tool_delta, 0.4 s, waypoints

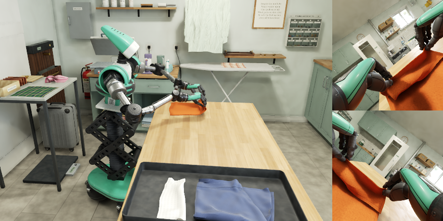R 256 658 1789, 64 76 11, 75 -65 14, 0, tips 15 37 125, 22 53 126, 4 51 127, -13 47 121, -28 49 109. L 270 660 1960, 60 75 -27, -68 66 31, 1, tips 15 -36 125, 21 -53 126, 5 -53 128, -13 -47 122, -28 -49 109. Base. Camera 879, 0 37 93, 100 0 0

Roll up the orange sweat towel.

R500501499498500500499t502522492i498485495m501493497r500500500l500500500 L500500499502500500499t502479492i499513495m500509495r500500500l501500500 B500500500
